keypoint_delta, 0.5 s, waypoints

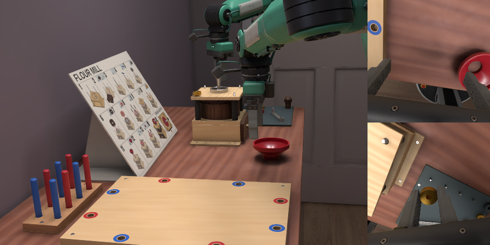R 112 282 1603, 1 100 0, -39 0 92, 25. L 162 328 1125, 0 100 0, 25 0 97, 110. Base. Camera 1253, -1 26 96, 100 6 0

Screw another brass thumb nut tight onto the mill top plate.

R445478434492501522508501476 L500500500 B500500500
